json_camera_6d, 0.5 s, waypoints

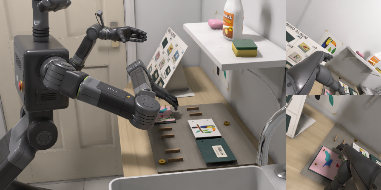R 65 57 1706, -7 87 49, 99 2 10, 96, tips 9 -22 117, 21 126 111, 4 128 110, -13 127 108, -30 122 87. L -40 -271 1789, 57 47 -67, -82 33 -46, 96, tips 15 12 123, 21 -106 124, 4 -106 125, -13 -107 122, -28 -104 102. Base. Camera 1560, -3 -92 -40
{"right": {"position": [0.065, 0.057, 1.706], "rotation": [-0.082, -0.497, 0.864, 0.994, 0.016, 0.104], "gripper": 0.096, "thumb": [0.009, -0.022, 0.117], "index": [0.021, 0.126, 0.111], "middle": [0.004, 0.128, 0.110], "ring": [-0.013, 0.127, 0.108], "little": [-0.030, 0.122, 0.087]}, "left": {"position": [-0.040, -0.271, 1.789], "rotation": [-0.009, -0.818, -0.575, -0.820, 0.335, -0.464], "gripper": 0.096, "thumb": [0.015, 0.012, 0.123], "index": [0.021, -0.106, 0.124], "middle": [0.004, -0.106, 0.125], "ring": [-0.013, -0.107, 0.122], "little": [-0.028, -0.104, 0.102]}, "base": [0.000, 0.000, 0.000]}

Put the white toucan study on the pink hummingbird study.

{"right": {"position": [0.193, 0.075, 1.595], "rotation": [-0.101, -0.488, 0.867, 0.993, 0.000, 0.116], "gripper": 0.096, "thumb": [0.015, -0.025, 0.115], "index": [0.022, 0.120, 0.116], "middle": [0.004, 0.121, 0.117], "ring": [-0.013, 0.120, 0.114], "little": [-0.028, 0.118, 0.091]}, "left": {"position": [-0.040, -0.271, 1.789], "rotation": [-0.008, -0.819, -0.574, -0.820, 0.334, -0.465], "gripper": 0.096, "thumb": [0.015, 0.012, 0.123], "index": [0.021, -0.106, 0.124], "middle": [0.004, -0.106, 0.125], "ring": [-0.013, -0.107, 0.122], "little": [-0.028, -0.104, 0.102]}, "base": [0.000, 0.000, 0.000]}
